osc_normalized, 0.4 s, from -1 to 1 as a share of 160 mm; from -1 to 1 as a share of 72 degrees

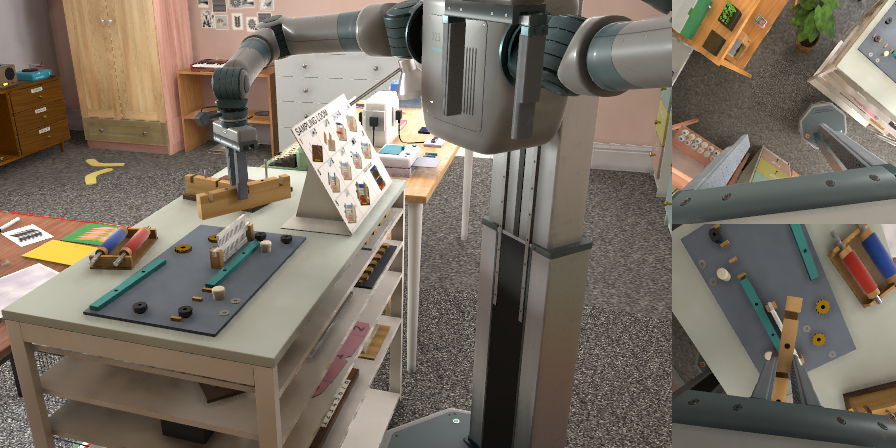R 458 -381 159, 0 0 -100, 16 -99 0, 22. L 384 419 495, 0 0 -100, 0 -100 0, 128. Base. Camera 924 1087 698, -41 -83 -38, -89 45 -2

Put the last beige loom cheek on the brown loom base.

[-0.161, -0.550, 0.102, -0.001, -0.007, -0.161, 1.00, 0.000, 0.000, 0.000, 0.000, 0.000, 0.000, -1.00, 0.000, 0.000, 0.000]
